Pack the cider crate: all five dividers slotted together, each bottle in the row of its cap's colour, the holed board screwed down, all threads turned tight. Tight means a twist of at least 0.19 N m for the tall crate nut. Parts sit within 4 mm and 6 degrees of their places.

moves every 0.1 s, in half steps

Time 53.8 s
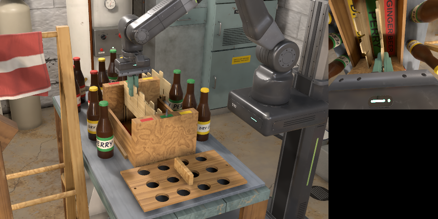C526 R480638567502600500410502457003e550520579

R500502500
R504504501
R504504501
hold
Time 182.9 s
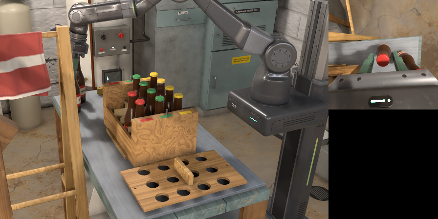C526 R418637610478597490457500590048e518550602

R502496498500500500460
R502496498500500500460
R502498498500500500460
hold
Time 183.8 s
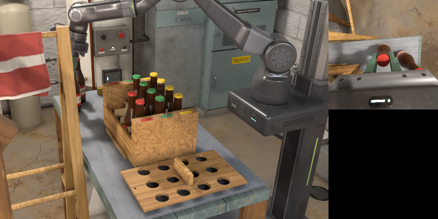C526 R418636610479597490457500590029e518550602

R513430490
R522414483500500502500
R532406474
R541406465
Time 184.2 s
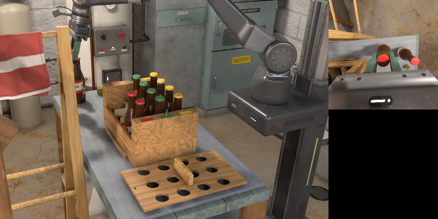C526 R423617606478597490457500590029e524541600

R548410458
R552414456
R554416454
R556420453
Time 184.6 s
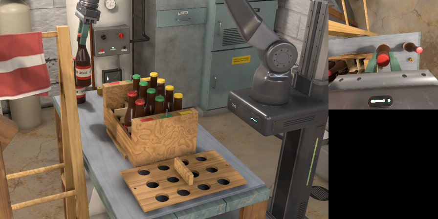C526 R433600596478597490457500590029e536528597

R561428447
R568440442
R573458437
R577476433
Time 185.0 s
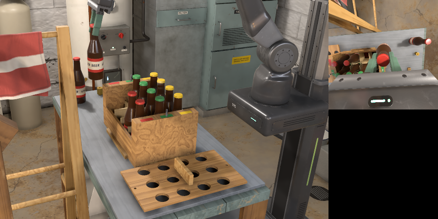C526 R447590584478597490457500590029e550518593

R581486432
R581492432
R581498432
R579508433
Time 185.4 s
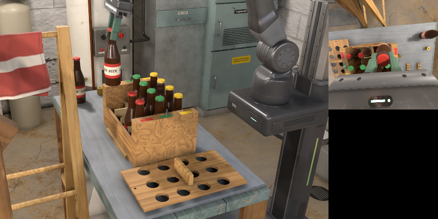C526 R464589569478597490457500590029e565510589

R568530442
R552552456
R531554476
R515542490
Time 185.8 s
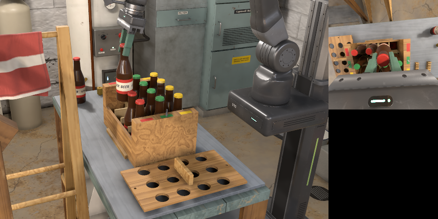C526 R473599561478597490457500590029e570508587

R506522499
hold
hold
R504494501
R502498500
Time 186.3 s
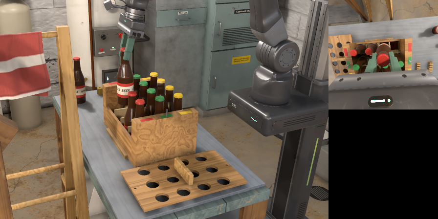C526 R474602561478597490457500590029e570508586

R502518500
R500544502
R502566502
R502576500
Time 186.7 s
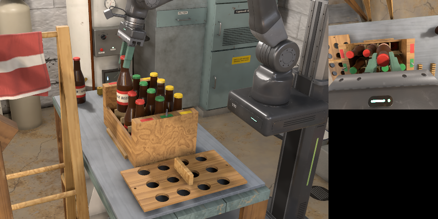C526 R473611561478597489457500590029e566510585

R504580501
R504578501
R504564501
R504550501
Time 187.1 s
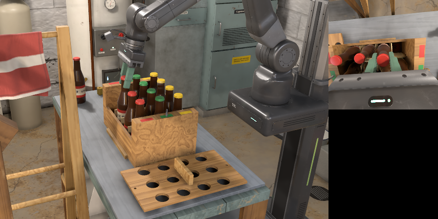C526 R473628561478597489457500590029e559515581

R504534502
R504522502
R502510500
R502500500
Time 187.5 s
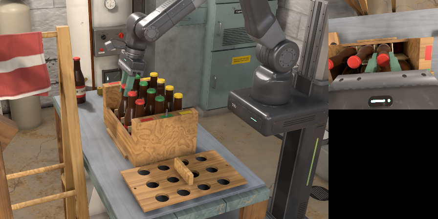C526 R473634561478597490457500590029e556517580

hold
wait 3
R502496502
hold
hold
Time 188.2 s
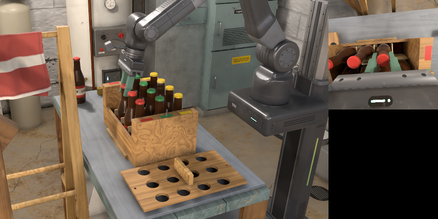C526 R473634561478597490457500590029e556517580

hold
R502500500500500500519
hold
hold
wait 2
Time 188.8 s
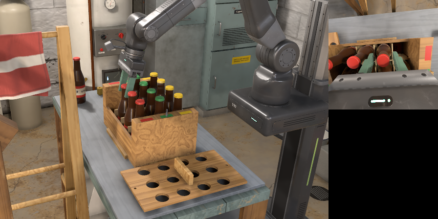C526 R473634561478597490457500590048e555517580

R502498500
R502494500
R502472502
R499448506
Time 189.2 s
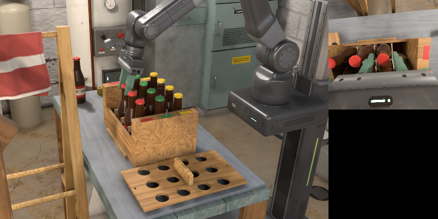C526 R473632561478597490457500590048e556516580

R492424517
R480416530
R463436554
R448468576
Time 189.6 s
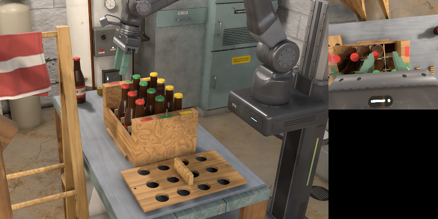C526 R469617568478597490457500590048e560513586

R439494587
R438504589
R440510589
R440510589
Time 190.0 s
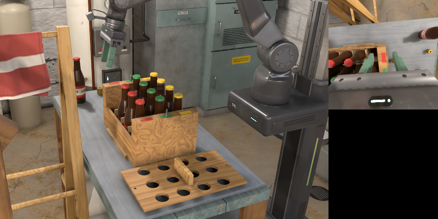C526 R455617586479597489457501590048e550518592

R440510589
R440510589
R441510587
R441510587
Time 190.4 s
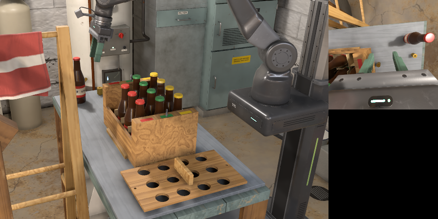C526 R440620608479597489457501590048e539525600

R439510587
R439510587
R441510585
R446510580
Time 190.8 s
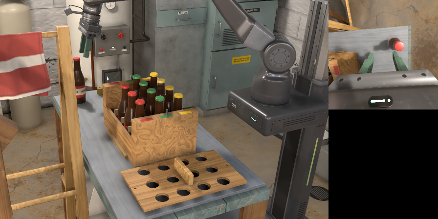C526 R428622624479597489457501590048e527537609

R458506563
R472504545
R487500521
R497498506
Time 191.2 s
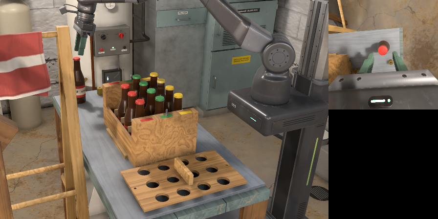C526 R421624635479597489457500590048e521546614

hold
hold
hold
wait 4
R501516496
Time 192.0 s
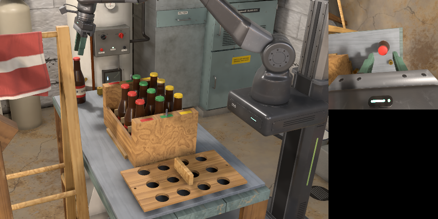C526 R421624634478597490457500590048e521546614

R497534494
R493546491
R491544493
R495538495
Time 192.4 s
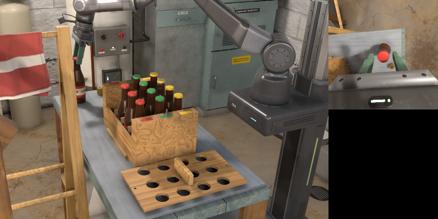C526 R419634633479597490457500590048e518550614

R497526496
R500512498
hold
hold
R502498498500500500460
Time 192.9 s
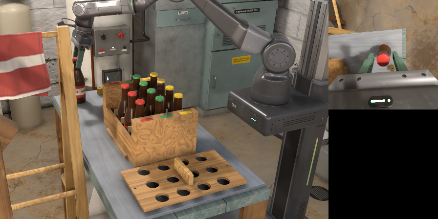C526 R419637633478597490457500590048e517552614

R502498498500500500460
R502498498500500502460
hold
R504496499500500500465
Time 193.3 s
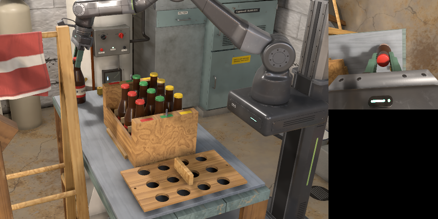C526 R418637633478597489457500590029e517552614

hold
R504494499
R504478497
R507456493
R516428484
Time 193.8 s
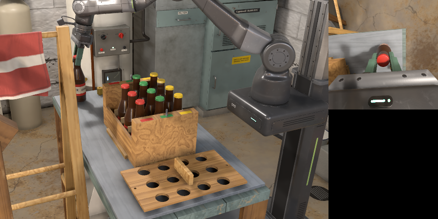C526 R419635632479597489457501590029e518551613

R528410471
R540408455
R550418442
R559428435
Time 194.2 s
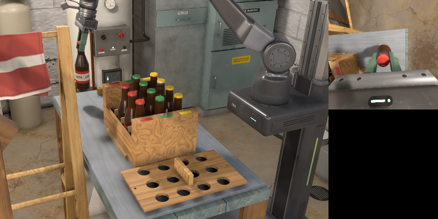C526 R426616624478597489457500590029e527537608

R561430431
R561432429
R561434429
R561434429
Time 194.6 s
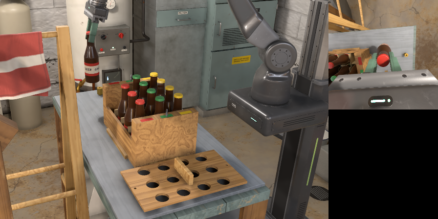C526 R439602609478597490457500590029e541523602

R561434429
R564438427
R566442426
R568446424
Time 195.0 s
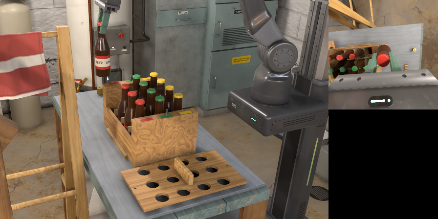C526 R452590593478597490457500590029e556514596

R568456424
R564486427
R554518436
R535538460500500500500
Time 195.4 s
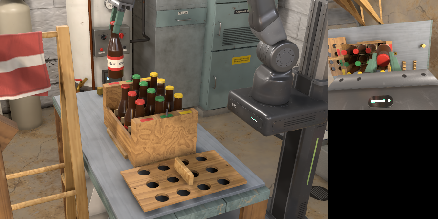C526 R465587578478597490457500590029e568508592

R518540482
R506524497
hold
R504496502
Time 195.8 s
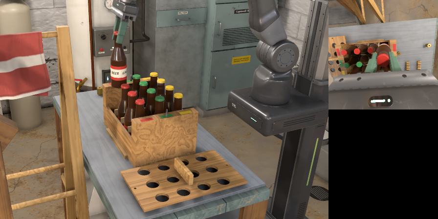C526 R467593576478597490457500590029e568508591

hold
R502500500
R500518500
R500542500
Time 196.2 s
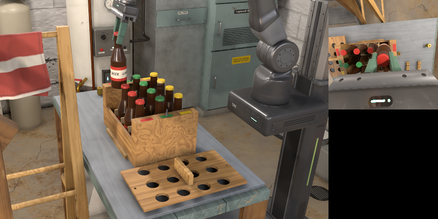C526 R467595576478597490457500590029e567509591

R502564500
R504576501
R504580501
R502580500
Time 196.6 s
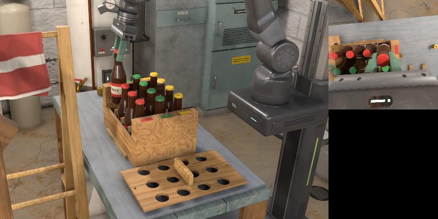C526 R466609576478597490457500590029e562511590

R502580500
R504578501
R504564501
R504550501
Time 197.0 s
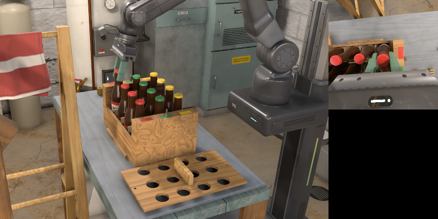C526 R466628576478597489457500590029e554516587

R504534501
R504522501
R502510500
hold
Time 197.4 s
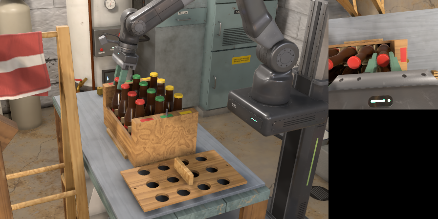C526 R466634576478597490457500590029e551518586

hold
R502500500500500500519
hold
hold
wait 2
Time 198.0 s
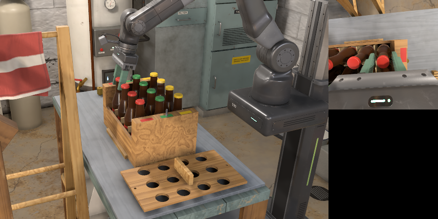C526 R466634576478597489457500590048e551518586

hold
R502492500
R502472500
R504448499500500500540
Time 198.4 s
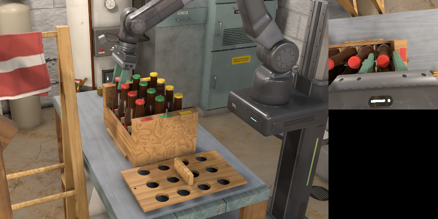C526 R466632576478597489457500590048e552518587

R509422493500500500540
R514410484500500500540
R531422460502500496540
R548448436503500494531
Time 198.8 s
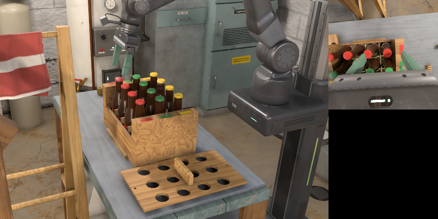C526 R469616572479597490457500590098e561512587

R559480419503500492500
R563502415503500492500
R563512413503500492500
R565512414503500492500
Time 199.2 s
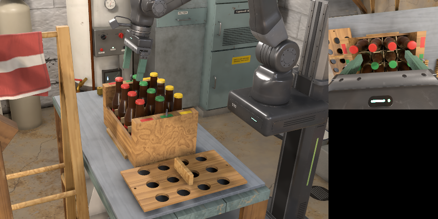C526 R480614556483598492457500590110e568510581

R565510416503500492500
R565510416503500492500
R565512414503500494500
R565512414503500494500
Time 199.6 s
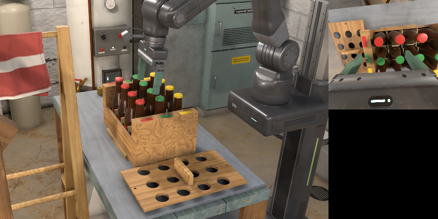C526 R496617535489599496458499591110e572510574

R565512416501500492500
R563512415501500492500
R561516415503500492500
R561524419503500492500
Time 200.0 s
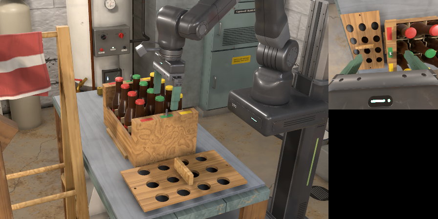C526 R509620516494600498458499591110e575513565

R555544428501500492500
R546564439501500494500
R534584454501500496500
R524596469
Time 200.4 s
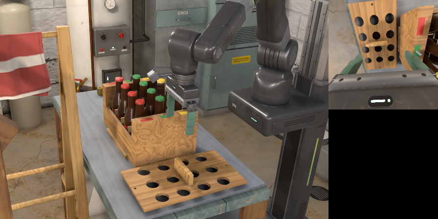C526 R519633503498600500458499591110e574519553

R519598478500498498500
R518592482
R514572486498500498500
R509550491
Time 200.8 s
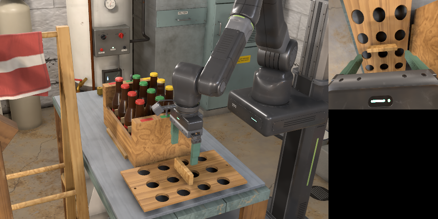C526 R522651498499600500457499590110e570528542

R504524497
R504506501500500500500
hold
hold
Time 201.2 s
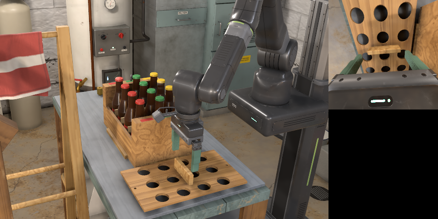C526 R523656497500600500457500591110e569530540

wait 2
R499498504
R499498506
R499498506
hold
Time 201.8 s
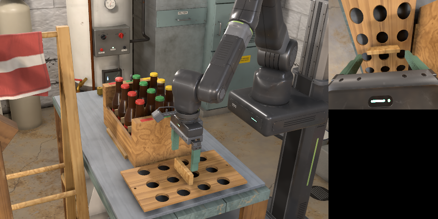C526 R522656498500600500457500591110e569530540

hold
R500518502
R502536502
R502548502
R502546502
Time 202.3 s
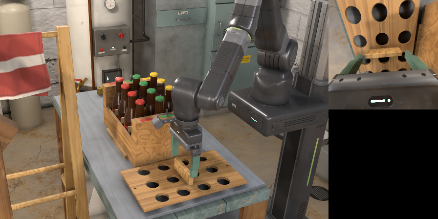C526 R522663498500600500457500591110e567533537

R502538502
R500526502
R500514502
hold
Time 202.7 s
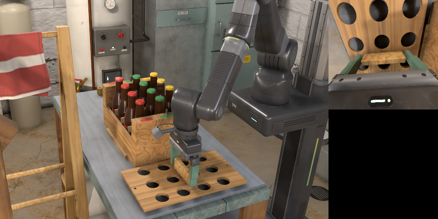C526 R522669498500600500457500591110e565537535

R502498502
R501498504500500500460
R502498502500500500460
R500498502500500500460
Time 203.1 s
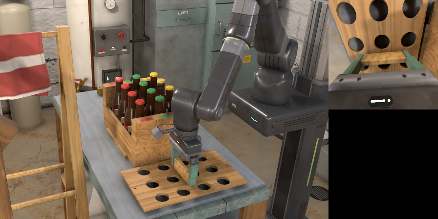C526 R522669498500600500458500591099e565537535

R502498502500500500460
R502494502500500500490
R502478502500500500490
R500456502498500500490
R499426504
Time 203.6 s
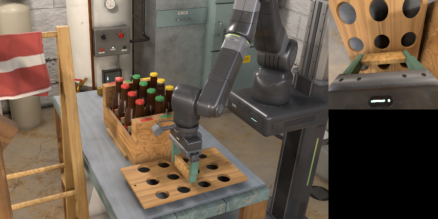C526 R523665497500600500457500591100e567535537

R499404506500498500500
R499390504
R499386504
R499384506500498500500
